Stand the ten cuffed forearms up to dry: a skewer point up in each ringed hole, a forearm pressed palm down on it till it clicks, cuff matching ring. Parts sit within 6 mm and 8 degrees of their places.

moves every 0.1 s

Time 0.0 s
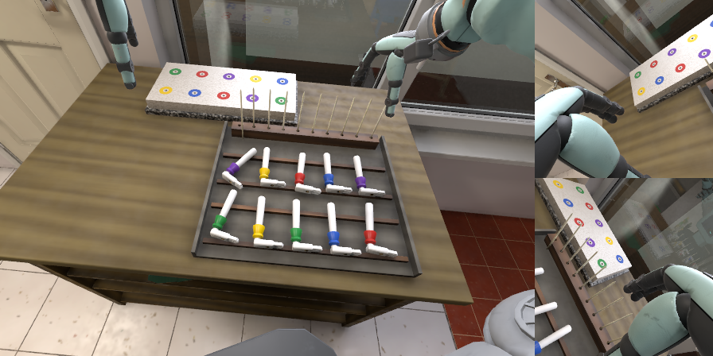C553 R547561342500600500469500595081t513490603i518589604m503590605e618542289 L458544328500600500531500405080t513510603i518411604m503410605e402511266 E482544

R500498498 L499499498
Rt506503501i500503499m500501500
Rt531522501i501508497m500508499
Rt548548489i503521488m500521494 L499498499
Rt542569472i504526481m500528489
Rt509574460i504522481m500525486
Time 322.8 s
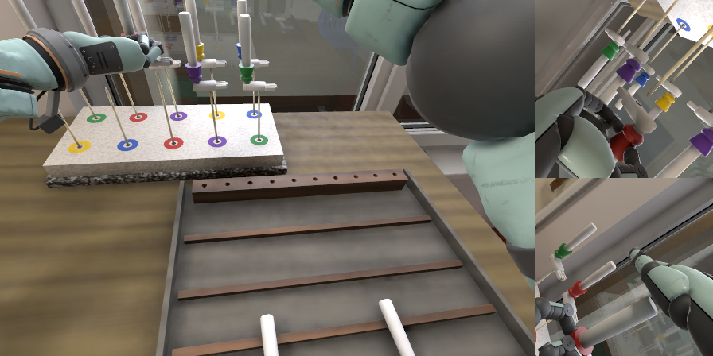C545 R450524356485591538434462565025t546587563i522621581m503629586e533510285 L451533355486500599401500486009t514476590i515447591m506462553e385543255 E491523

R502504499
hold
hold
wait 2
R503499498 L502498499
L503498499
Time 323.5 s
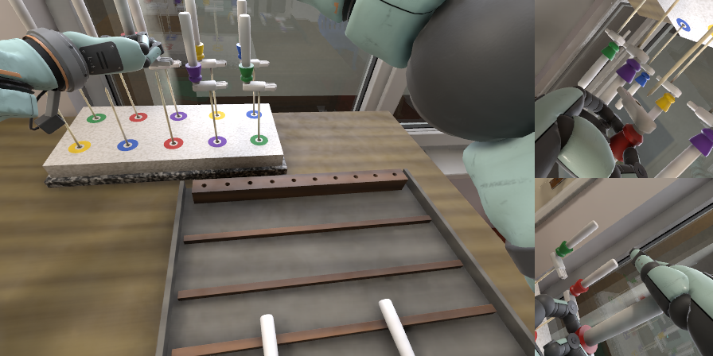C545 R450524356485591538435462565025t546587563i522621581m503629586e534510286 L451533355486500599401500486009t514476590i515447591m506462553e385543255 E491523

R503498498
hold
L501498499
hold
R500503500 L501500500500498500500
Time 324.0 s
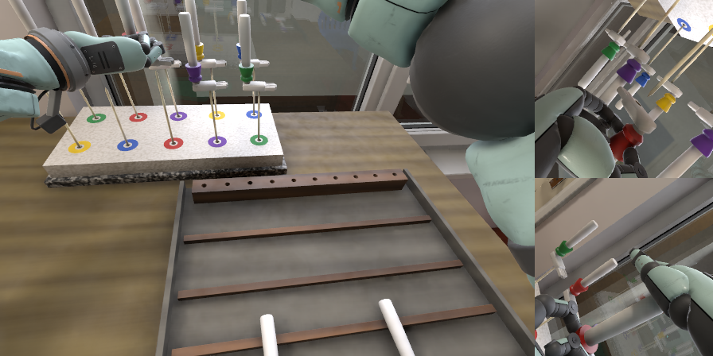C545 R450524356485591538435462565025t546587563i522621581m503629586e534510286 L451533355486500599401500486009t514476590i515447591m506462553e385543255 E491523

R497512503500501501500e491506500 L501504501500495500500
R497516504e493508501 L501507501500495500500
R498514502500500500500 L500506500
R500511499 L501504499
R501509498 L501504498
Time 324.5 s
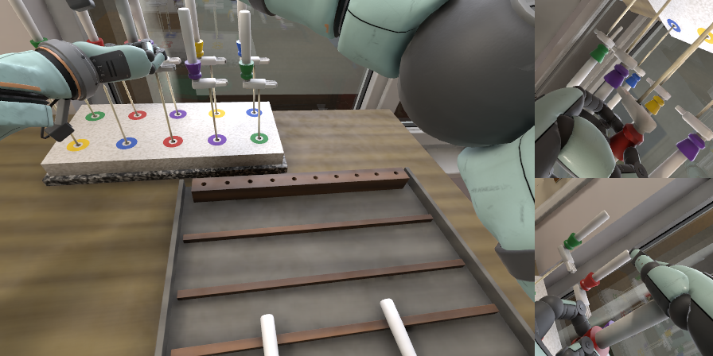C545 R449531357485591538435462566025t546587563i522621581m503629586e533512286 L451537355481500598402500481009t514476590i515447591m506462553e387547256 E491523

R502510498 L502504498
R502512499 L501506499
R501514500 L501507500
R501514501 L501506500
R502513500 L501506500
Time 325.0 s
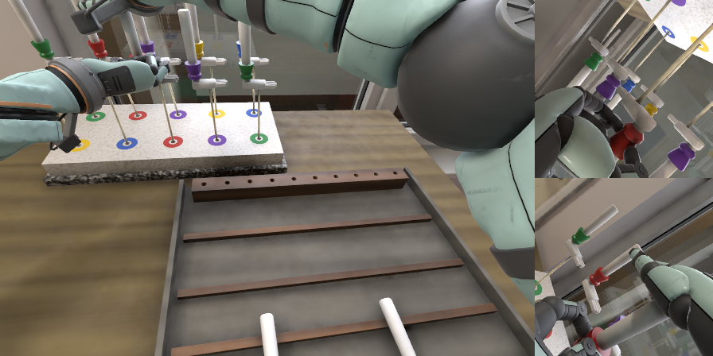C545 R449536357485591538435462566025t546587563i522621581m503629586e534514287 L451542355481500598402500481009t515476590i515447591m506462553e387551256 E491523

R502513500 L501505499
R501513501 L500503499
R501513501 L500500500
R501514502 L500498501
R501517504 L500498502
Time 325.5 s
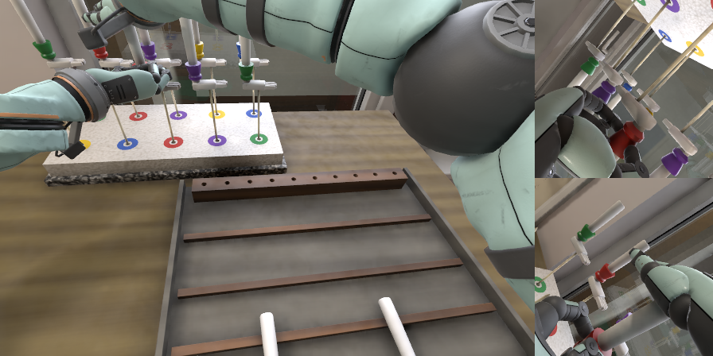C545 R448539358485591538435462566025t546587563i522621581m503629586e534515289 L451544356481500598402500481009t516476590i515446591m506462553e387554257 E491523

R501519505
hold
hold
hold
R502507503
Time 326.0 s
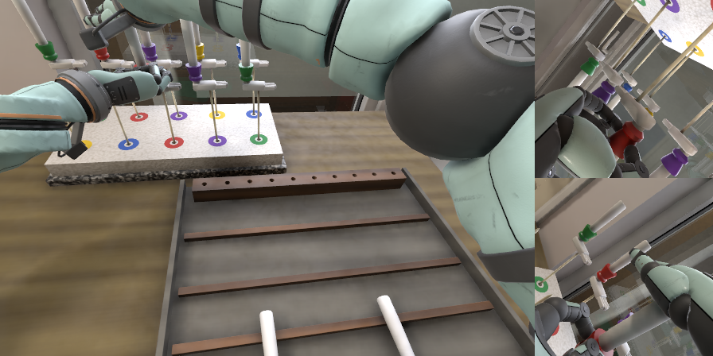C545 R448540359486592537435463566025t546587563i522621581m503629586e532517290 L451545357481500598402501481009t516476589i515446591m506462553e387555258 E491523

R504496500
R507484496 L499498501500499499500
R509474491 L498498498500499498500
R507468491 L499497494500500498500
R503472494 L499498494
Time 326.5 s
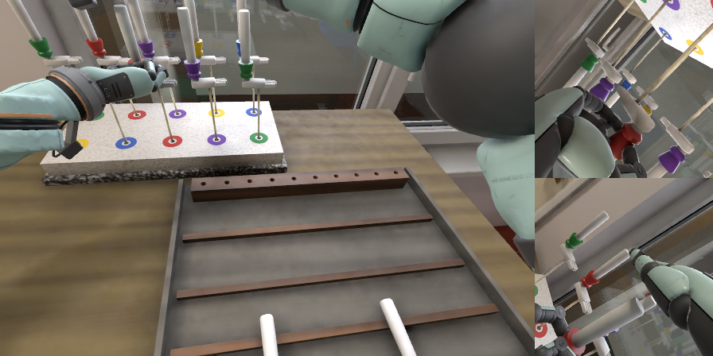C545 R451528355485591538435462566025t546587563i522621581m503629586e536511287 L450544355480500598402503480008t514475589i515446592m506462553e386554255 E491523

R501484498 L500499497501500499500
R501495500
L501500500
Lt499497498
hold
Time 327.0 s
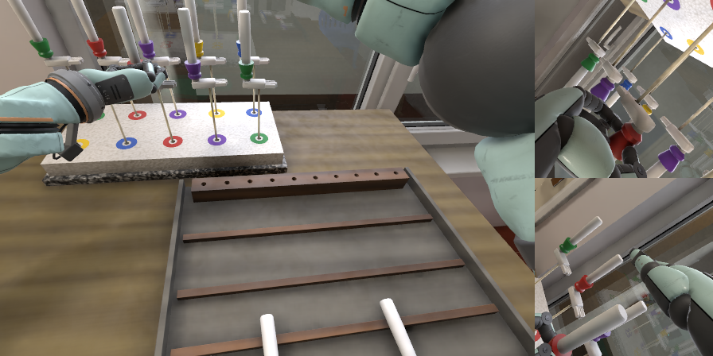C545 R451526355485591538435462566025t546587563i522621581m503629586e535510286 L449544355480500598402504480008t514475589i515446592m506462553e386555255 E491523

R504499497500499500500 L501499499t499498499i501507497
R513497493499493501500e518498505 L501499501t500499499i501502499
R523495488498486501500e535500509 Lt500500499i500499500
R529492485497483501500 L502498500t500501499i500499500
R530492484497482501500 L500499500t500502500i500499500
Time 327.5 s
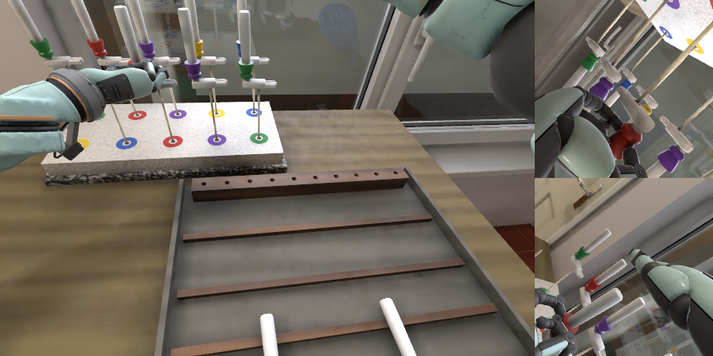C545 R460524350477592532423463552025t546587563i522621581m503629586e549509289 L449544355480500598402504480011t514477589i515444592m506462553e386555255 E491523

R529492483497481501500 L498499499t500503501i500498500
R528492483496481501500 L498499497t499506501i499494499m500500501
R529492484496481501500 L502498492t500506500m500501505
R528493485497482501500 L505498486t500503500m500502506
R526493486497484501500 L505499479i500499500m500501506
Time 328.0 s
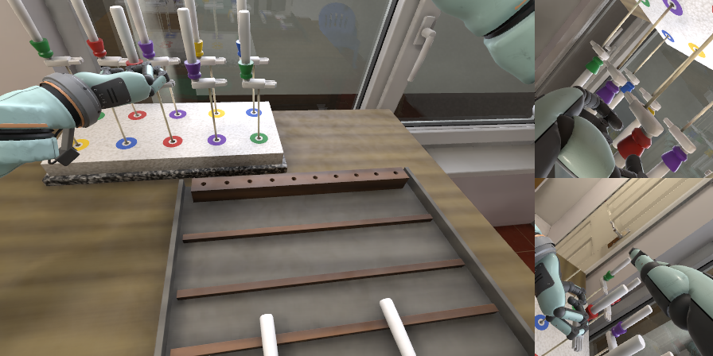C545 R474521341467593517411463526025t546587563i522621581m503629586e565516292 L450544351480500598402504480019t513483590i514438591m506464558e385556253 E491523

R521494488497486501500 L505499474499500500500m500500505
R512496492498491501500 L509499467493500499500
R504498496 L516499462486500497500
L523501462483501497500
L529502466482501497500
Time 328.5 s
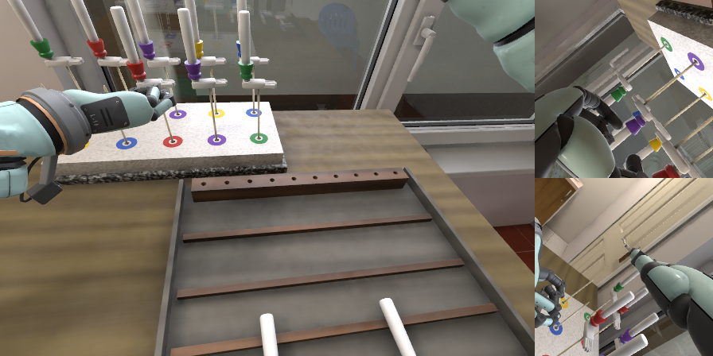C545 R478520339465593512409463517025t546587563i522621581m503629586e569518293 L458545333481520596402504480019t513483590i514438591m506464562e381550250 E491523

L533503469482501497500e512481515
L534504471482501497500
L535504472482501497500m500500501
R501499499 L536504473482501497500
L536504474482501497500
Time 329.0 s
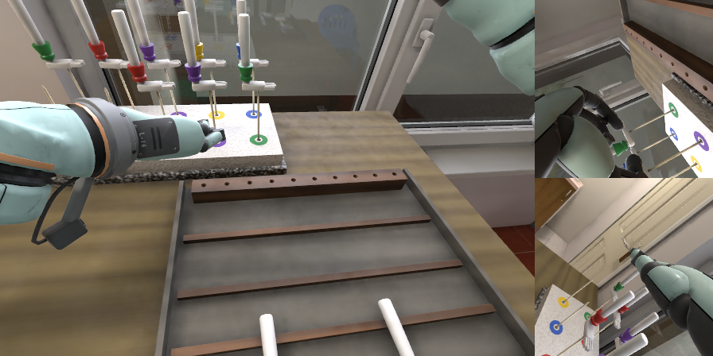C545 R478521339465593511409463517025t546587563i522621581m503629586e569519293 L477550317484552584402503480019t513483590i514438591m506464563e390542260 E491523

L536504475482501498500
L537504475482501497500
L537504474482501497500
L536504475482501497500
L536504475482501497500
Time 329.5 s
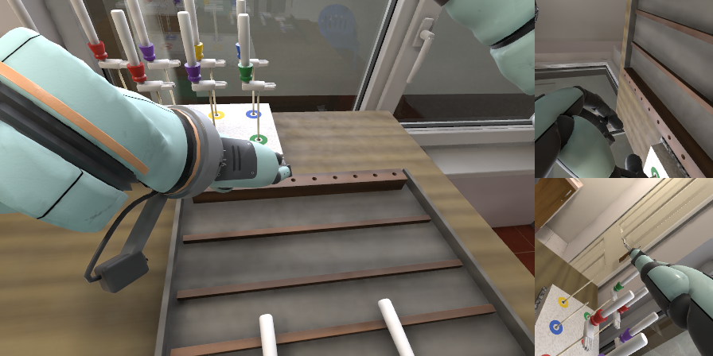C545 R478520339465593511409463517025t546587563i522621581m503629586e569519293 L497554303488578561402501481019t513483590i514438591m506464563e406533271 E491523

L535505475483501497500
L534505475483501496500
L532505475484501496500
L529504477485500497500
L524503481488500498500
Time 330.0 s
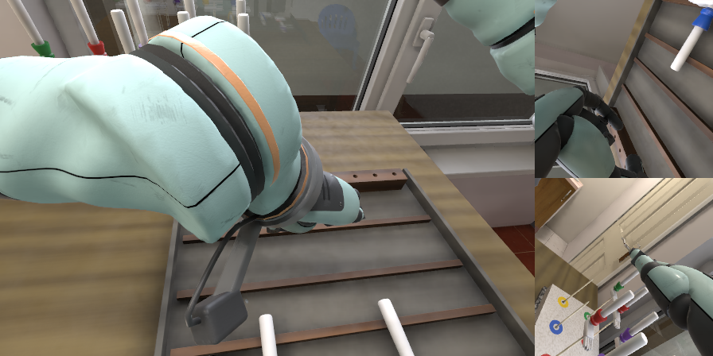C545 R478521339464593511409463517025t546587563i522621581m503629586e568519293 L515558289493593535402500481019t513483590i514438591m506464563e422529277 E491523

L517502485491501498500
L509500491495501498500
hold
L500498499500500500500
hold
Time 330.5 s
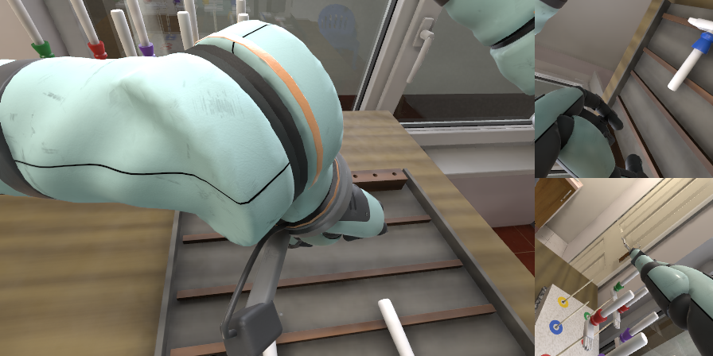C545 R478521339464593511409463517025t546587563i522621581m503629586e569519293 L519559286495596529402500482019t513483590i514438591m506464563e426529278 E491523

hold
L499499499
R499499499
R498499499
hold
R499498498
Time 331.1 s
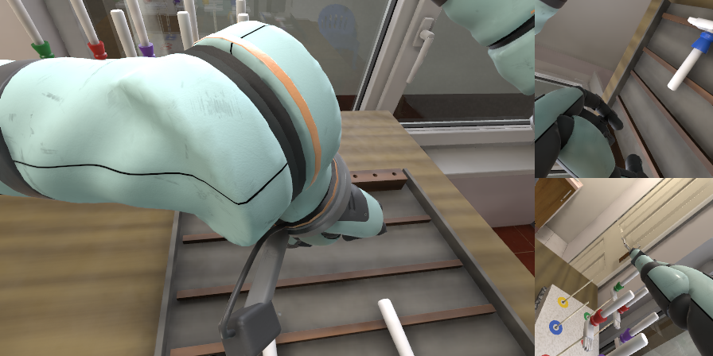C545 R478521339464593511409463517025t546587563i522621581m503629586e568519293 L518559286495596529402500482019t513483590i514438591m506464563e426529278 E491523

hold
hold
R497498490498506497500 L509502491495500499500
R495497481497512495500 L520505484489501498500
R495495478497514495500 L529507479485501497500
R495495478496514495500 L535508479483500497500
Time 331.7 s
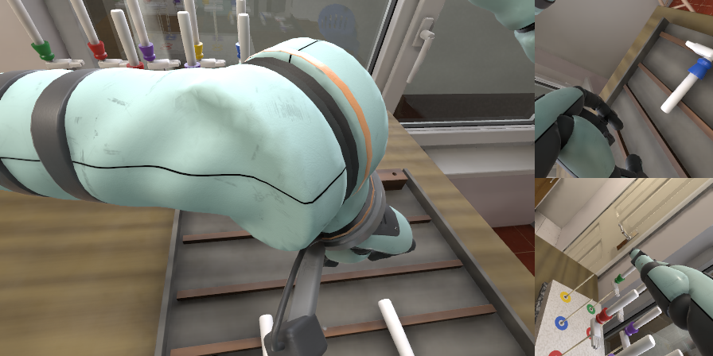C545 R476520333472595513410469531025t546587563i522621581m503629586e570513290 L526561280497599515402500483019t513483590i514438591m506464563e433530280 E491523

R495496480496513495500 L541508485483501497500
R496497483497511496500 L543508489484501497500
R497498489498507498500 L534509480485500497500
L521511468487500496500
R499498498 L511514465490501497500
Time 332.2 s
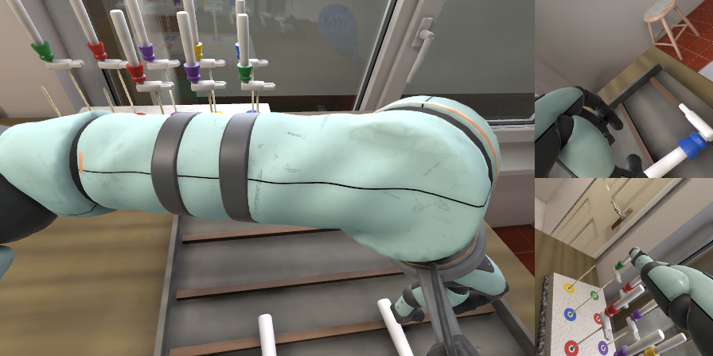C545 R475519327479597512415476547025t546587563i522621581m503629586e569505287 L545567268502599485401500483019t513483590i514438591m506464563e450537281 E491523

L505517469491501498500
L502519480494500498500
L501518491497500499500e499522501
Re498499500 L500510496
hold
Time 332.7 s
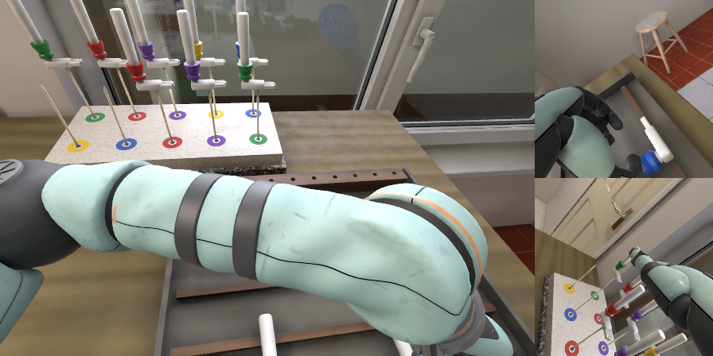C545 R475519327479597512415476547025t546587563i522621581m503629586e569505286 L547576259504597476401500484019t513483590i514438591m506464563e452545281 E491523

L499499499
hold
hold
hold
L498498499
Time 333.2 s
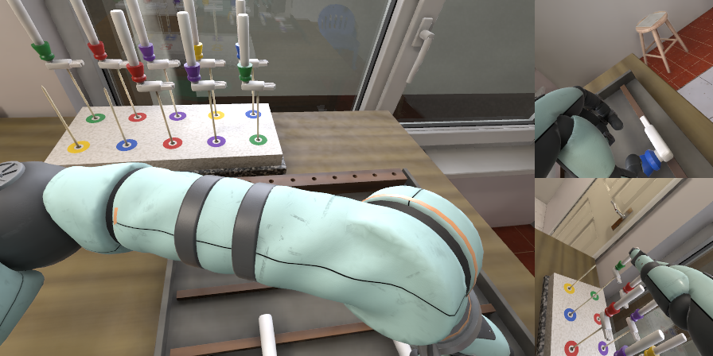C545 R475519327479597512415476547025t546587563i522621581m503629586e569505286 L547577259504597476401500484019t513483590i514438591m506464563e452546281 E491523

R498498498500500499500 L498498499
L498499499
hold
hold
hold
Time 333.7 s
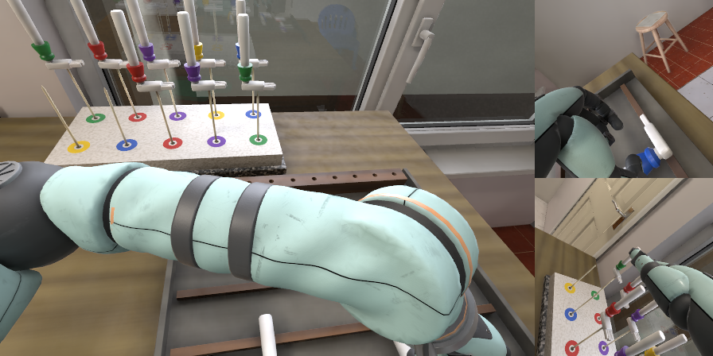C545 R474519327480597512415477547025t546587563i522621581m503629586e569504286 L547577259504597476401500484019t513483590i514438591m506464563e451546282 E491523

L499510500500501500500
L498520501
L498520501500501500500
L499517499
L500512499
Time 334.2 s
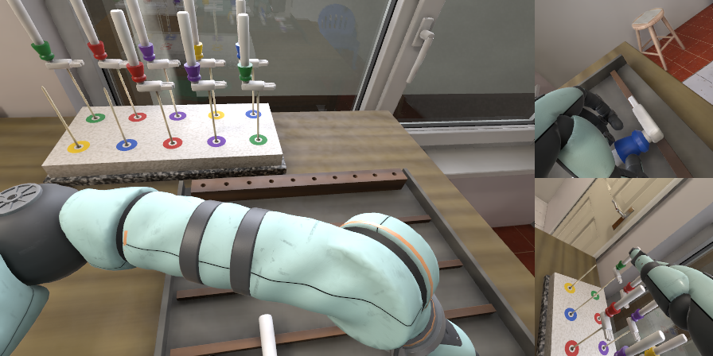C545 R475519327480597512415477547025t546587563i522621581m503629586e569504286 L546586260503597475401500486019t513483590i514438591m506464563e450552281 E491523

L500507499
hold
hold
Lm499500501
hold
Lm499500501
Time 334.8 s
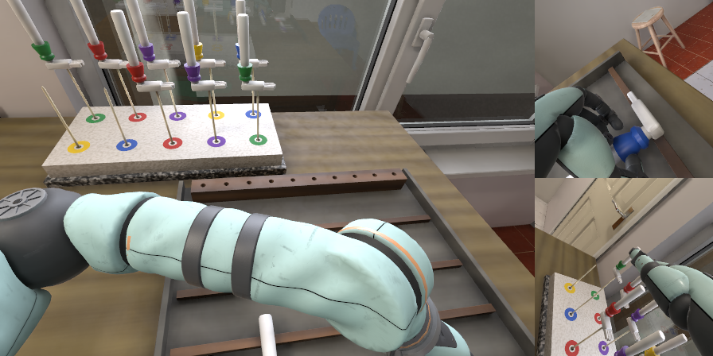C545 R475519327480597512415477547025t546587563i522621581m503629586e569504286 L546588260503597475401500486019t513483590i514438591m505464562e450554281 E491523

Lm500500501
L499499499t501496500i500504500
L498500499500500499500t501495500i501505500
hold
Lt500502500i501505500
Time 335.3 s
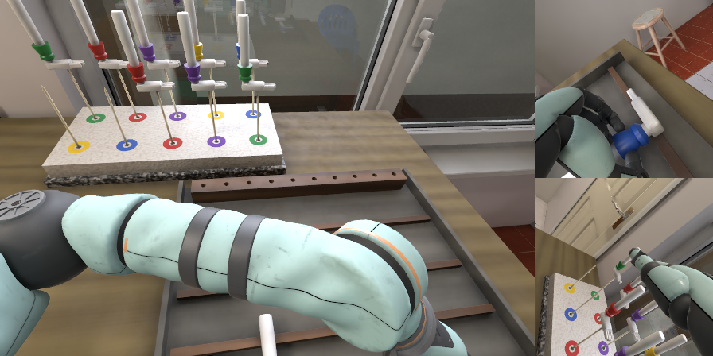C545 R475519327480597512415476547025t546587563i522621581m503629586e569504286 L546588260504597475401501486014t514480590i515443591m505463563e450554281 E491523

Li500505500
Li500505500
Li500505500
Li500501500
Lt500496499i500503498m500500499
